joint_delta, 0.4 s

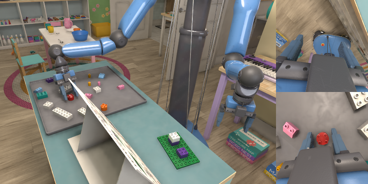R joints 48 29 62 24 -97 -103, 480 -528 827, 23 36 -91, 83 -55 0, 47. L joints 2 10 100 0 -110 -2, 491 228 866, 0 0 -100, 0 -100 0, 94. Torso joints 700. Base. Camera 1198 21 1394, -82 -23 -53, -29 96 4

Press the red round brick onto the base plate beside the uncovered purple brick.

R499501500500500501453 B500500500
